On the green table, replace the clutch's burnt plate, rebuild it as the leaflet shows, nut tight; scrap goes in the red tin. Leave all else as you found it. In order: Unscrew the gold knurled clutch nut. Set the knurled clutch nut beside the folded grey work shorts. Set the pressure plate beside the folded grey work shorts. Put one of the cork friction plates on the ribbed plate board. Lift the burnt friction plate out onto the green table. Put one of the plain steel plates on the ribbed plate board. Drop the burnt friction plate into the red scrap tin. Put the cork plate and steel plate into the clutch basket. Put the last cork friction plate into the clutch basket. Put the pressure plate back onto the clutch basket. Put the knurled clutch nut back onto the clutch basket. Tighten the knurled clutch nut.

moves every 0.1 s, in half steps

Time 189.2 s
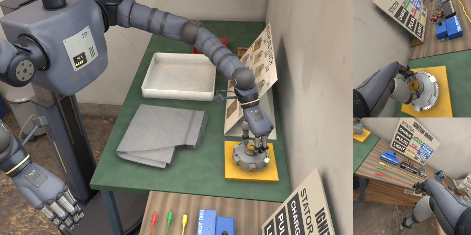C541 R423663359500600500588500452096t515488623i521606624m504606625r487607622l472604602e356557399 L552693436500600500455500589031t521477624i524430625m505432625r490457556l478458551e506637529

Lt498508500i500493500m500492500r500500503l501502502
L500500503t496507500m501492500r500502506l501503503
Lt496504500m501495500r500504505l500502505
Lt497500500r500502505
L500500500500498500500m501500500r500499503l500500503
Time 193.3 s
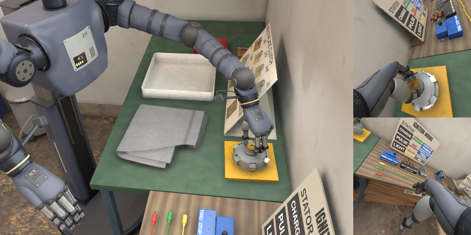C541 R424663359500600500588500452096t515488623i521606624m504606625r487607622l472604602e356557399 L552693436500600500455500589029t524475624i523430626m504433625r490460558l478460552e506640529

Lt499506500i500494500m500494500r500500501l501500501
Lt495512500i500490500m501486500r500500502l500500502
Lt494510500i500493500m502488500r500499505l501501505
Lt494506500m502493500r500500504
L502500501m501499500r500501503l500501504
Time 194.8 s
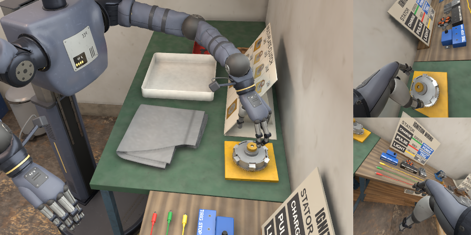C541 R424663359500600500588500452096t515488623i521606624m504606625r487607622l472604602e356557399 L548679437500600500444500583091t515506624i524399626m506401626r490460566l479461560e508634532

L465446505502468501500i500491499e506466515
L462444506502466501500t500504499i500497499e506462502
L463446504500468500500
L469454504500472500500
L476462501502478501500
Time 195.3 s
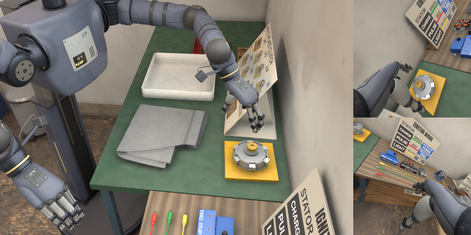C541 R424663359500600500588500452096t515488623i521606624m504606625r487607622l472604602e356557399 L539665438501600500423500564096t515512623i524394624m506394625r490460566l479461560e509626534

L482474501502486501500
L489484501500490500500
hold
hold
hold
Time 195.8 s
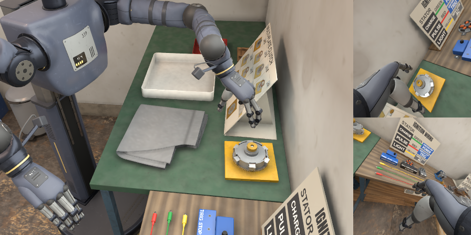C541 R424663359500600500588500452096t515488623i521606624m504606625r487607622l472604602e356557399 L537662438500600500419500559096t515512623i524394624m506394625r490460566l479461560e509624533

hold
hold
hold
hold
hold
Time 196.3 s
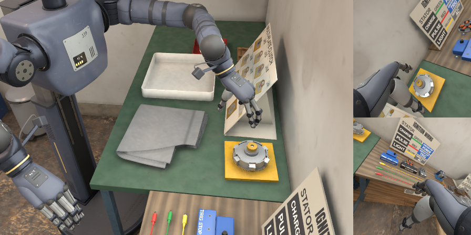C541 R424663359500600500588500452096t515488623i521606624m504606625r487607622l472604602e356557399 L537662438500600500419500559096t515512623i524394624m506394625r490460566l479461560e509624533

hold
hold
hold
hold
hold
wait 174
done
